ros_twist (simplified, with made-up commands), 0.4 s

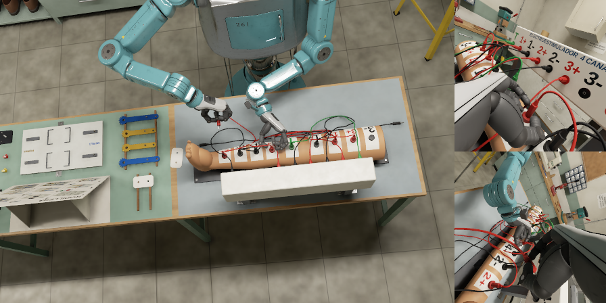R 442 -164 275, 39 -1 -92, 1 100 0, 1, tips 17 35 107, 18 57 108, 7 44 65. L 521 2 140, 87 -33 -36, -36 -93 -2, 14, tips 17 -26 108, 17 -67 108, 7 -43 74. Base. Camera 1070 14 1808, -32 -10 -94, 8 99 -13

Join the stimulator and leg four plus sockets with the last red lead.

right_twist: {linear: {x: 0.000, y: 0.000, z: 0.000}, angular: {x: 0.00, y: 0.00, z: 0.00}}
right_gripper: {position: 0.000}
right_thumb: {thumb_x: 0.000, thumb_y: 0.000, thumb_z: 0.000}
right_index: {index_x: 0.000, index_y: 0.000, index_z: 0.000}
right_middle: {middle_x: 0.000, middle_y: 0.000, middle_z: 0.000}
left_twist: {linear: {x: -0.082, y: 0.055, z: 0.047}, angular: {x: 0.09, y: 0.07, z: -0.05}}
left_gripper: {position: 0.011}
left_thumb: {thumb_x: 0.001, thumb_y: -0.002, thumb_z: 0.000}
left_index: {index_x: 0.001, index_y: 0.002, index_z: 0.003}
left_middle: {middle_x: 0.000, middle_y: 0.000, middle_z: 0.000}
cmd_vel: {linear: {x: 0.000, y: 0.000}, angular: {z: 0.000}}
